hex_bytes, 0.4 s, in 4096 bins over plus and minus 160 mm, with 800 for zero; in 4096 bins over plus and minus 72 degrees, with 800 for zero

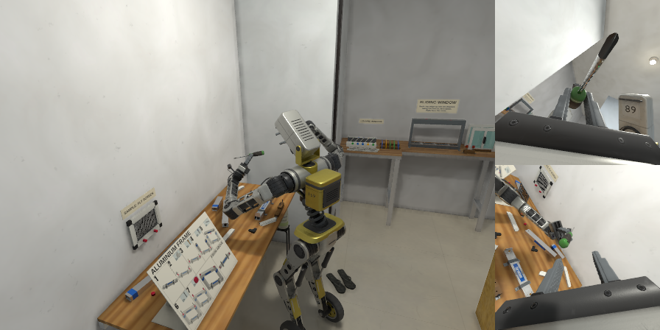R 168 595 1823, -95 31 -8, -31 -81 50, 55. L -21 687 1779, 59 -68 42, 2 -51 -86, 26. Base. Camera 1061, -2 39 92, 100 6 0

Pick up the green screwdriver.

8087CCAB984C8217C47FE7FC7CF9967929367C0DAE800800800
